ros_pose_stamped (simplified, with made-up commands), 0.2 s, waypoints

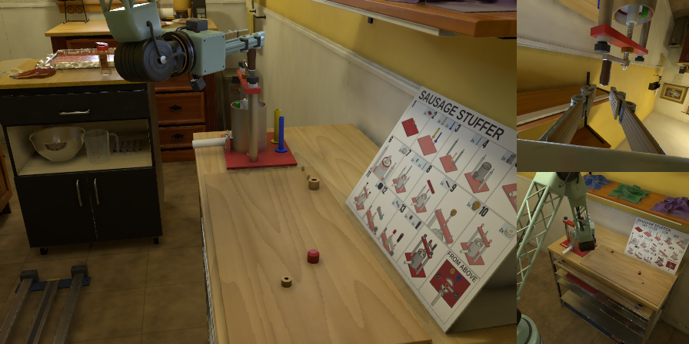R 824 230 1204, 71 71 0, -71 70 4, 36. Base. Camera 656 -946 1378, 14 90 -41, 99 -16 -1
pose: {position: {x: 0.8245, y: 0.2303, z: 1.2041}, orientation: {x: -0.259, y: 0.659, z: 0.284, w: 0.647}}
gripper: {position: 0.0360}
base: {forward: 0.0000, left: 0.0000, turn_left: 0.000}

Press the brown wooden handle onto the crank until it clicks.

pose: {position: {x: 0.8246, y: 0.2302, z: 1.2041}, orientation: {x: -0.258, y: 0.659, z: 0.284, w: 0.647}}
gripper: {position: 0.0001}
base: {forward: 0.0001, left: 0.0000, turn_left: 0.000}
